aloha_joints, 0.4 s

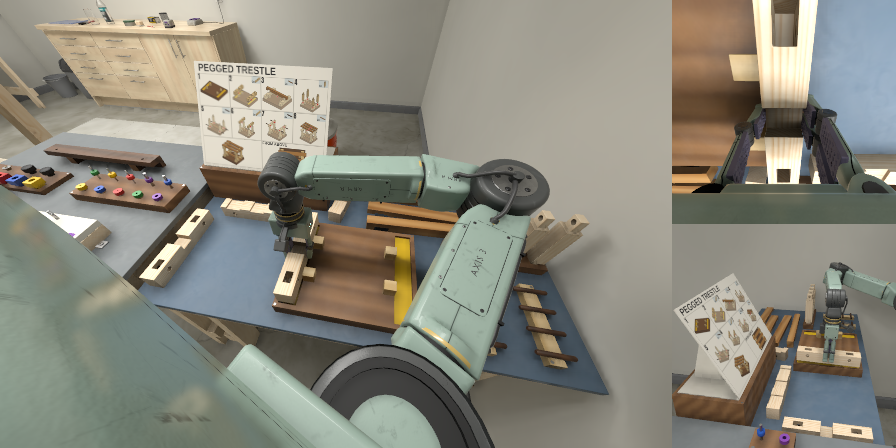R joints 12 101 -86 127 -80 87 -86, 463 303 77, 2 1 -100, -36 93 0, 43. Torso joints 607. Base. Head 31 49. Camera 223 41 574, 56 34 -75, 52 -85 0
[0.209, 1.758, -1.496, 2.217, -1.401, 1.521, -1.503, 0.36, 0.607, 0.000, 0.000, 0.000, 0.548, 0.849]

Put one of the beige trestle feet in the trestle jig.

[0.217, 1.754, -1.502, 2.224, -1.409, 1.516, -1.504, 0.27, 0.608, 0.000, 0.000, 0.000, 0.547, 0.849]
